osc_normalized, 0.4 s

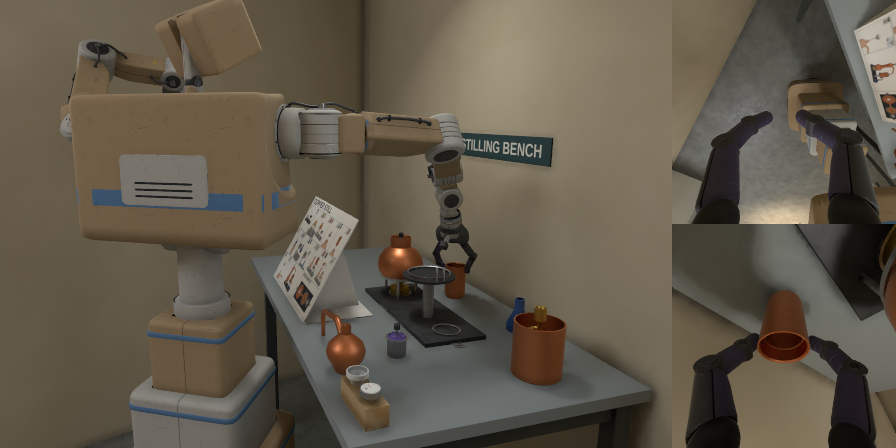R 486 -549 91, 33 -10 -94, 29 96 0, 51, tips 0 -34 146, 0 34 146. L 406 278 352, 0 0 -100, 0 -100 0, 26, tips 0 22 146, 0 -21 147. Base. Camera -1004 -580 525, 95 25 -21, 25 -97 -1

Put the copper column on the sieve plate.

[-0.005, 0.033, 0.362, 0.000, 0.000, 0.000, 0.41, 0.000, 0.000, 0.000, 0.000, 0.000, 0.000, 0.000, 0.000, 0.000, 0.000, 0.000, 0.000, 0.58, 0.000, 0.000, 0.000, 0.000, 0.000, 0.000, 0.000, 0.000, 0.000]
